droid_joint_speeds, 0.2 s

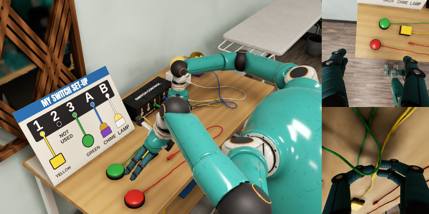R joints 95 48 -60 93 85 -91 -148, 526 -90 807, -5 9 -99, -85 -52 -1, 4, tips 0 -10 129, 12 13 129, -12 9 131. L joints 95 142 -44 145 -61 69 -52, 327 351 1024, 40 1 -92, 1 -100 -1, 126, tips 0 75 145, 12 -74 147, -12 -74 147. Torso joints 382. Base. Camera -131 873 1725, 49 -63 -60, -79 -61 -1

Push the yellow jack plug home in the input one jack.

[0.02, 0.02, 0.00, 0.02, 0.02, -0.01, 0.01, 1.00, 0.000, 0.000, 0.000, 0.000, 0.000, 0.000, 0.000, 0.000, 0.000, 0.00, 0.00, 0.00, 0.00, 0.00, 0.00, 0.00, 0.00, 0.000, 0.000, 0.000, 0.000, 0.000, 0.000, 0.000, 0.000, 0.000, -0.001, 0.000, 0.000, 0.00]
